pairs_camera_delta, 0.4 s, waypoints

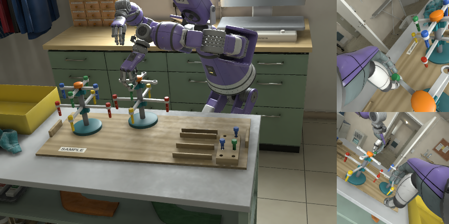R -241 -354 1997, 2 99 12, -19 12 -97, 46, tips 15 16 124, 24 77 125, 6 77 125, -10 40 66. L -161 -121 1685, 7 87 48, 67 -40 63, 19, tips 15 -30 124, 23 -64 125, 6 -62 125, -11 -43 56. Base. Camera 934, -9 -87 -48

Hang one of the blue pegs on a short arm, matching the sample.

R: position x=+0 y=+0 z=+0 grip=-1 thumb thumb_x=+0 thumb_y=+0 thumb_z=+0 index index_x=+0 index_y=+0 index_z=+0 middle middle_x=+0 middle_y=+0 middle_z=+0 ring ring_x=+0 ring_y=+0 ring_z=+0 | L: position x=+6 y=-20 z=-17 rotation rx=-0.2 ry=-1.5 rz=-0.8 grip=+9 thumb thumb_x=+0 thumb_y=+4 thumb_z=+0 index index_x=+0 index_y=-3 index_z=+0 middle middle_x=+0 middle_y=-6 middle_z=+0 ring ring_x=+1 ring_y=+3 ring_z=+8 | base forward=+0 left=+0 turn_left=+0.0
